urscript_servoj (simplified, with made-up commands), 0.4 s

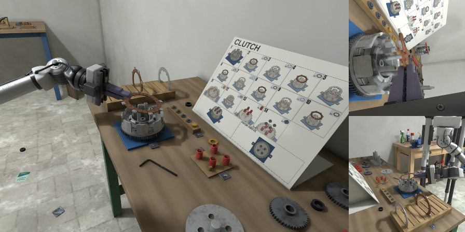R joints -87 52 101 131 -114 -53 -32, 575 -156 115, 4 -98 -20, 1 -20 98, 2. Torso joints 622. Base. Camera 71 -459 392, 83 25 -51, 31 -95 5
servoj([-1.5209, 0.9081, 1.7635, 2.2913, -1.9972, -0.9305, -0.5614])
rq_move(250)
set_torso([0.622])
set_base([0.000, 0.000, 0.0000])

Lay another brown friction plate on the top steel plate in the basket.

servoj([-1.5314, 0.9001, 1.7818, 2.2832, -1.9926, -0.9347, -0.5458])
rq_move(255)
set_base([0.000, 0.000, 0.0001])
